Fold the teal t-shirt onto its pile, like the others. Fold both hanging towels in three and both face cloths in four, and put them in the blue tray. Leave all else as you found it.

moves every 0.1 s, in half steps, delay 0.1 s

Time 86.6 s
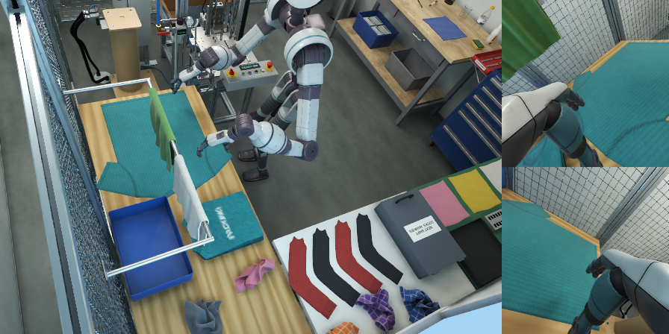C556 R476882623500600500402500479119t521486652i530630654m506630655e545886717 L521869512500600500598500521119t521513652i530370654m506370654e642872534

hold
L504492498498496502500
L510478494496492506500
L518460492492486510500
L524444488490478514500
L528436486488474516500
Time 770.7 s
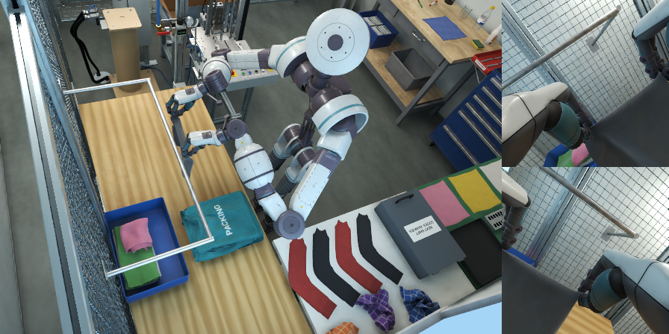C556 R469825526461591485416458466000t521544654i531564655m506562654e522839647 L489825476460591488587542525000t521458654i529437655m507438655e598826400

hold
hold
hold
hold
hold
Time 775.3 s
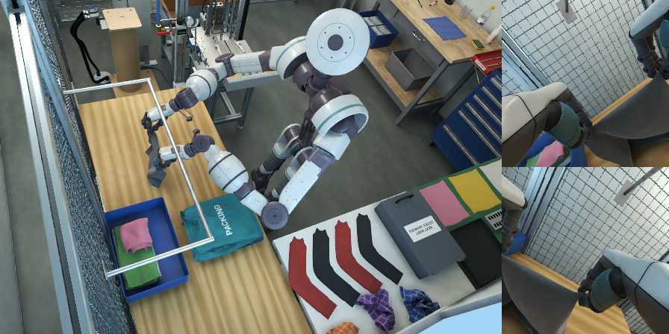C556 R441865531467594489412466468000t520545654i531564655m506561654e529847647 L461865481467594490590535526000t521458654i529437655m507438655e588840416

R538532514 L540532512
R538530514 L538530514502502498500
R538530516502500498500 L538530514
R538528514 L538528514500500496500
R538528516500500496500 L538528514e518512498
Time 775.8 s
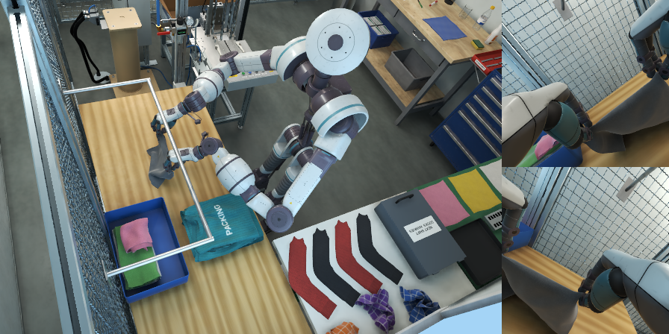C556 R451872535468594489411467468000t520545654i531564655m506561654e536848654 L471873485468594491591533525000t521458654i529437655m507439655e595845416

R536528516 L538528516e518512498
R538528516502500498500 L540528516500500498500e520514498
R540528516502500498500 L540526516e522514500
R540524516 L540524516500500496500
R540522516500500496500 L540522516500500496500
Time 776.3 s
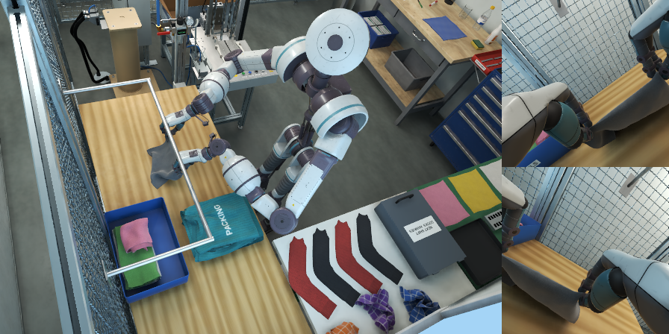C556 R461880539470595490411468468000t520545654i531564655m506561654e542849660 L481880489469595491591532526000t521458654i529437655m507439655e601849415

R542524517502500494500 L542524517502500494500
R542522519 L542524517
R542522517502500496500e516492524 L542520517500500496500e518508498
R542520517502500494500 L544520517500500494500
R542518517502500494500 L542518517502500494500
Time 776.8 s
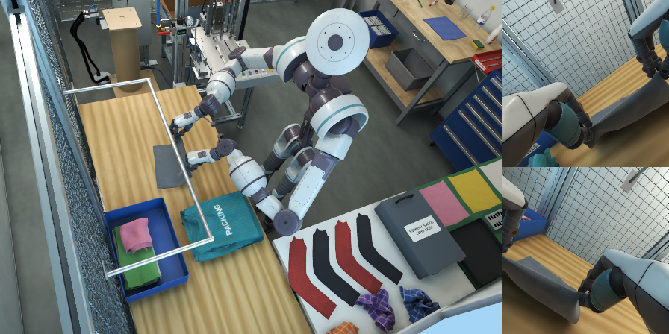C556 R473886543473596491410472467000t520545654i531564655m506561654e549849666 L493886493473596492592528526000t521458654i529437655m507439655e606852416

R540516516502500494500 L540516518502500494500
R534514514 L534514514
R524508510 L526508510500500496500
R514504506502500498500 L514504504
hold
